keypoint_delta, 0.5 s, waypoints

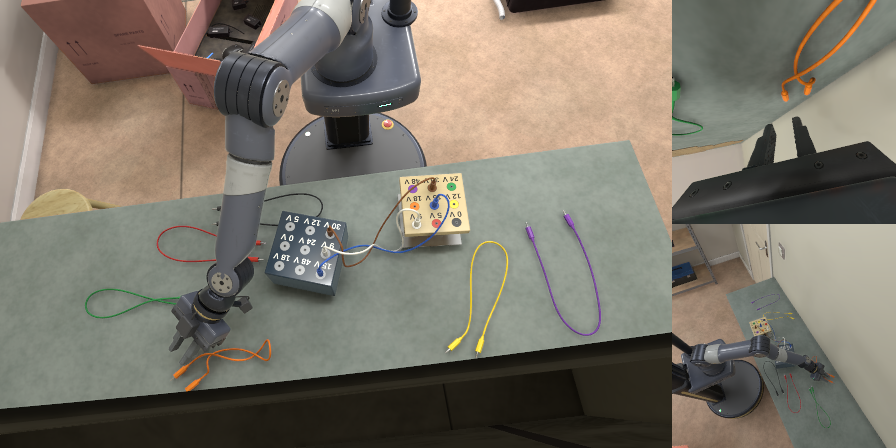R -386 900 76, -59 57 -57, 70 1 -71, 26. Base. Camera 968, -7 93 36, 100 8 0

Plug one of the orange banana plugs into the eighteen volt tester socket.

R501514495498500502498500502 B500500500
